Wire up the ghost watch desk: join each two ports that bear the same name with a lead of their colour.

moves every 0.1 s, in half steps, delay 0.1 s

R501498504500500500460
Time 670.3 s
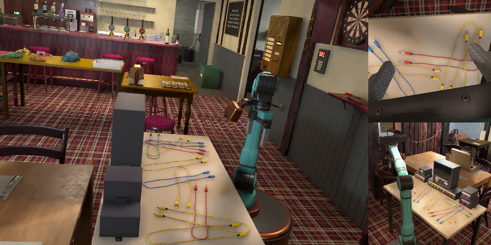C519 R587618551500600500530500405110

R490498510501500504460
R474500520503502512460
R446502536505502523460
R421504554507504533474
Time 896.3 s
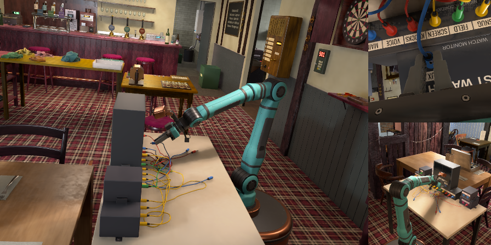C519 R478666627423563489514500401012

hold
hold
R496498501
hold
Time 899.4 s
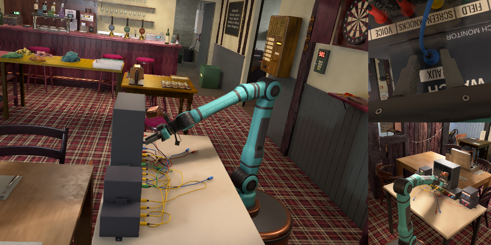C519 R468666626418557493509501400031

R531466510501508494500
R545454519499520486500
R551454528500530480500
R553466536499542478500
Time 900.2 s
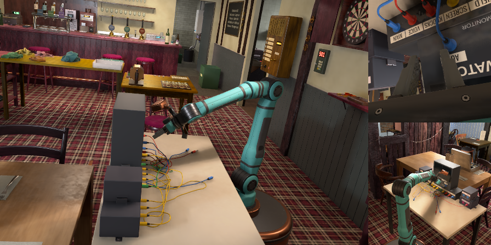C519 R479660633428567515479500402031

R552516544499558494500
R552520544499558496500
R552522544499558496500
R553522546499558496500
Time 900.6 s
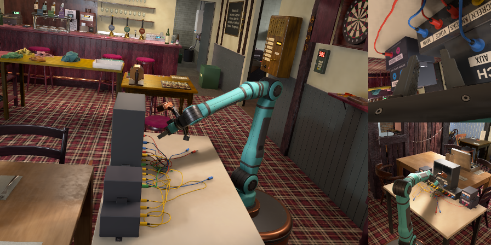C519 R487662639437570535452500412031

R555522546497558497500
R555522546497558497500
R554522544497558497500
R554522544497558497500
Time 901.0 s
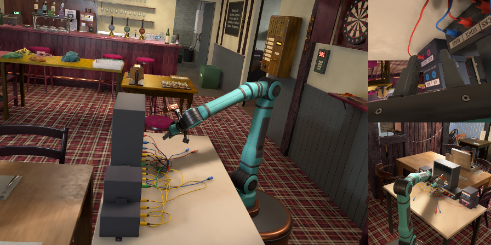C519 R495666646451571550428500430031

R554524544497558497500
R554524544497558497500
R554524544497558497500
R554522542495558497500
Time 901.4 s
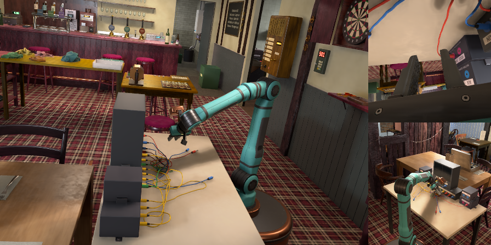C519 R503669652469573561411500454031

R554522544496558499500
R554522544496558499500
R554522544496558499500
R554522542496558499500
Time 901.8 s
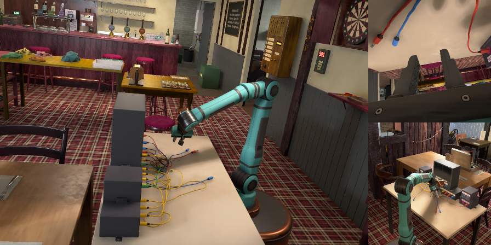C519 R510673658488575565402500482031

R556522541496558499500
R555522539496558499500
R556522541496558499500
R555522539496556501500
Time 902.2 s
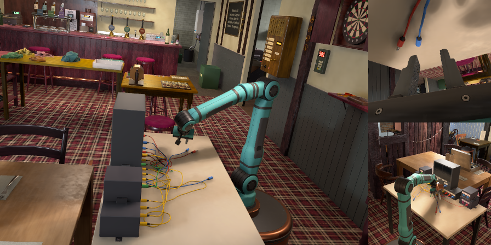C519 R518677665507576564401500512031

R555522539496556501500
R553522538496556501500
R551520538496554501500
R544518532496546501500
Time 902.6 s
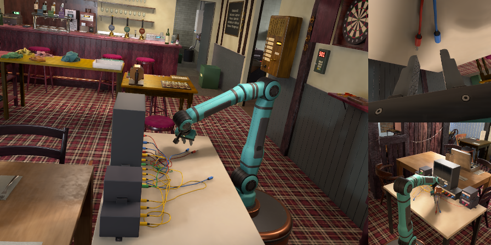C519 R526680670525578557408500540031

R536512525498536500500
R524508515498524500500
R514504509
R507500505500506500500
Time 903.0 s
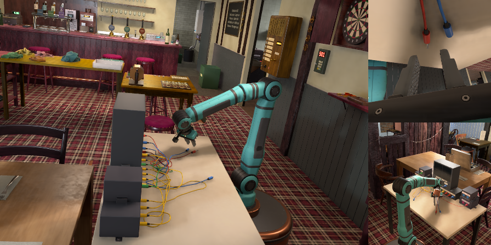C519 R531682674534579551417500556031

hold
hold
hold
R505506505505500497500
R508514509510500492500
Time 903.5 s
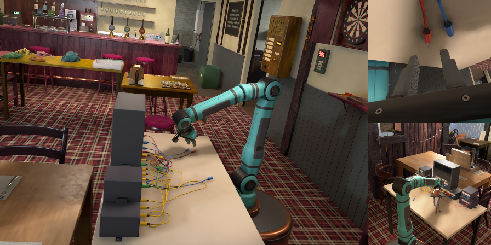C519 R532683674536579550419500558031

R512528516517502486500
R515538521525502482500
R518546525528502480500
R520550524530502479500
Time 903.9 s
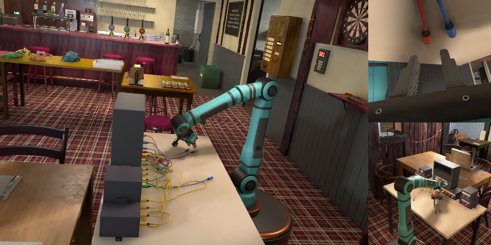C519 R533687676541571557419500559031

R516550519525502482500
R511544512517502486500
R506532507510502492500
hold
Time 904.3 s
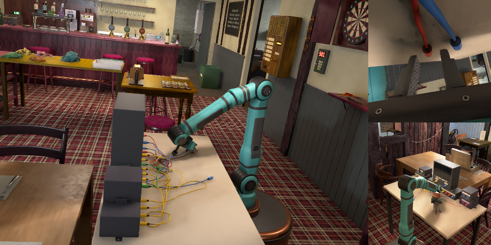C519 R535694679548560564420500559031

hold
hold
hold
hold
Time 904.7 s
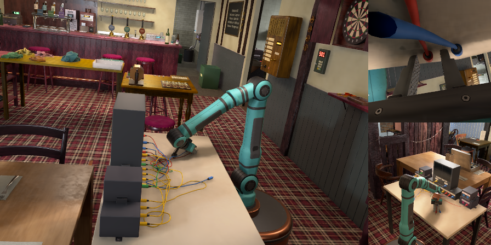C519 R535696679549558565420500560031

R502498500500500500469
hold
hold
hold
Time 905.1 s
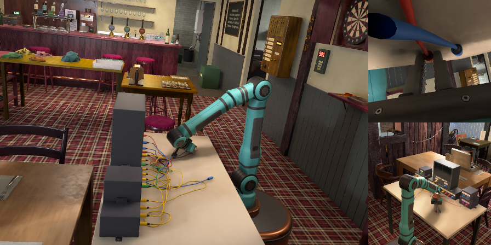C519 R536696679549558565420500560012

hold
hold
R511480512
R518462525498498502500
R524432536497494503500
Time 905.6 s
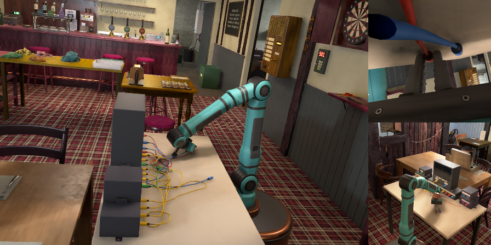C519 R536695680549558565420500560012

R521416541493490506500
R505426534488478509500
R487448525486466509500
R471472518486454509500
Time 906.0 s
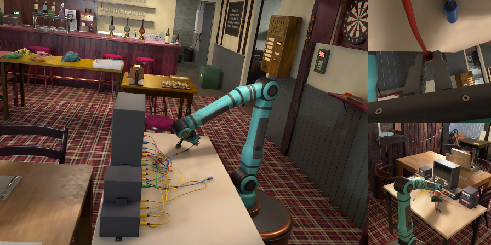C519 R538684685543562565416500555012

R462486514491448506500
R457492511495444503500
R455496512498444502500
R455496510500444502500
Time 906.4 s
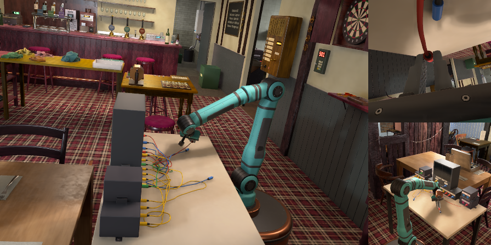C519 R534682687526567570406501535012

R455496512502444502500
R455496510502442502500
R455498510502442502500
R455498510502442502500
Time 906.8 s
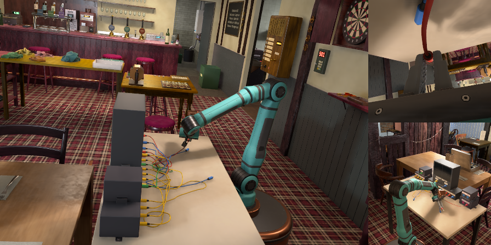C519 R526682689502566575400500503012

R455498510502442502500
R455498510502442502500
R455496510500442502500
R457496509500444502500
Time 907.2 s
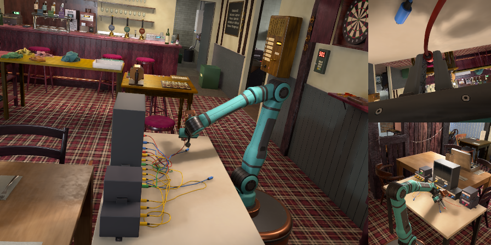C519 R519682690483565574403500477012

R457498509500444502500
R457496507500444502500
R457498509502442502500
R457498509500442502500
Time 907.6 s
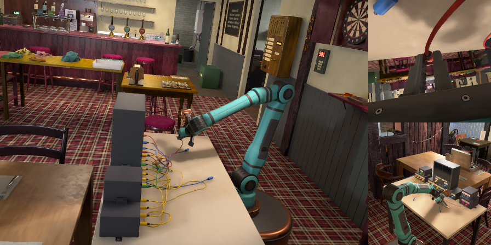C519 R512682692460565564415501447012

R457496509501442504500
R457496507501442504500
R457496507501444504500
R459496507501444504500
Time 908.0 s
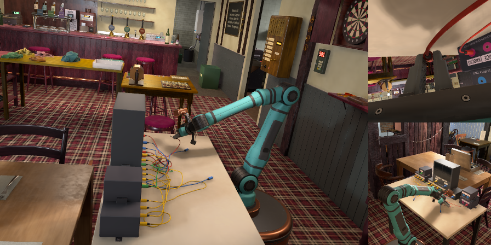C519 R505682693442564550435501424012

R457496507500444502500
R459498509500442502500
R461498508498444502500
R465496508499450504500
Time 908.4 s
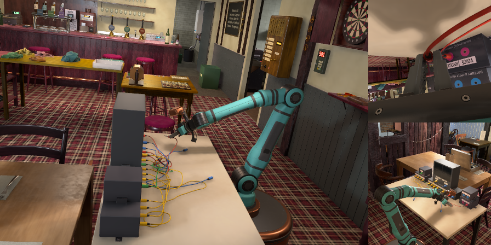C519 R498682694430564532460501409012

R469494507499458504500
R473494508499464506500
R477496507501468504500
R481496506501472504500
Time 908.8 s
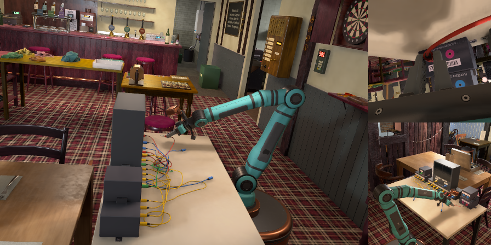C519 R494682695424563514481500402012

R483496506501476504500
R484496503501480504500
R486496503501482504500
R486496503501482504500
